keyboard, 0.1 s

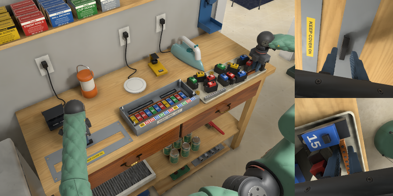R 624 1034 1230, 0 100 0, 50 0 -87, 17. L -330 1012 719, 0 100 0, -53 0 85, 28. Base. Camera 1066, -2 72 70, 100 3 0

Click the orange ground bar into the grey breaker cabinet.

R> f1 x17
